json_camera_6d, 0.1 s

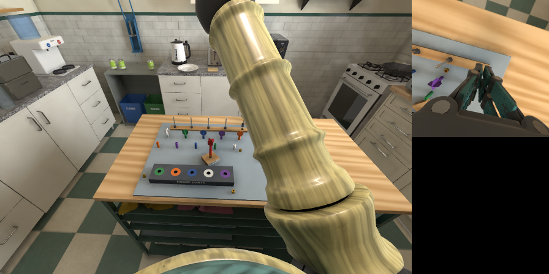R 214 -134 928, 0 76 65, 100 5 -5, 5. Base. Head -23 41. Camera 635, 0 -75 -66
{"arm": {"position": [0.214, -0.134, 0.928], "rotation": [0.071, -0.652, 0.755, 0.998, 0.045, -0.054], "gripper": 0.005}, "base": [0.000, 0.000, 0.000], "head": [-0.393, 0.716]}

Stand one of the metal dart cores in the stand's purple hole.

{"arm": {"position": [0.202, -0.138, 0.885], "rotation": [0.070, -0.650, 0.757, 0.998, 0.044, -0.055], "gripper": 0.000}, "base": [0.000, 0.000, 0.000], "head": [-0.393, 0.717]}
